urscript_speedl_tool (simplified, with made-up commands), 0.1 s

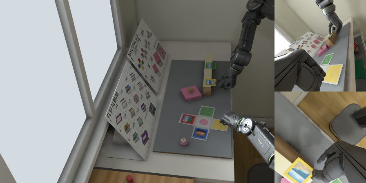R 311 1068 1317, -82 54 16, 53 84 -11, 8, tips 13 24 104, 13 54 106, 6 37 62, -8 34 56, -18 33 50. L 298 1075 1043, -17 91 37, 38 41 -83, 0, tips 17 -37 67, 14 -40 105, 5 -37 63, -9 -34 55, -19 -32 50. Base. Camera 1901, -6 63 77, 100 10 0

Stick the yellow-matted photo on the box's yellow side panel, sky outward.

right: speedl(in_tool([0.000, -0.027, 0.045, -0.02, 0.01, -0.01]), a=5)
right: rq_move(246)
right: set_thumb([0.003, 0.015, 0.000])
right: set_index([0.000, -0.024, 0.001])
right: set_middle([0.000, 0.000, 0.000])
right: set_ring([0.000, 0.000, 0.000])
right: set_little([0.000, 0.000, 0.000])
left: speedl(in_tool([0.000, 0.000, 0.000, 0.00, 0.00, 0.00]), a=5)
left: rq_move(255)
left: set_thumb([0.000, 0.000, 0.000])
left: set_index([0.000, 0.000, 0.000])
left: set_middle([0.000, 0.000, 0.000])
left: set_ring([0.000, 0.000, 0.000])
left: set_little([0.000, 0.000, 0.000])
set_base([0.000, 0.000, 0.00])
